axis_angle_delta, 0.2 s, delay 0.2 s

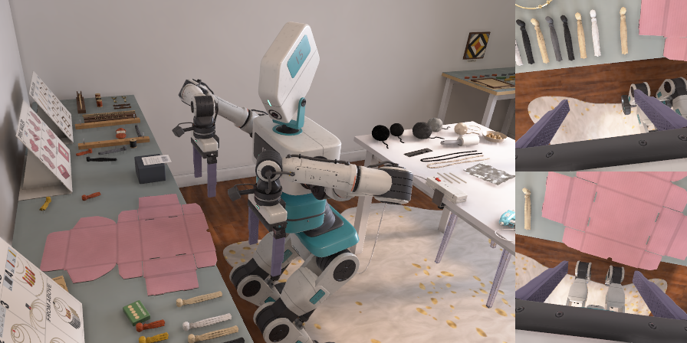R 372 22 218, 0 0 -100, 0 -100 0, 128. L 332 393 190, 0 0 -100, 0 -100 0, 128. Base. Camera 755 1215 907, -38 -80 -46, -91 41 4

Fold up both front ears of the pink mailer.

right position: 0.0 0.1 0.0; rotation: -0.98 -0.19 0.04 0.1
left position: -0.1 0.1 0.0; rotation: -0.54 -0.84 0.00 0.2
base: 0.0 0.0 -1.8
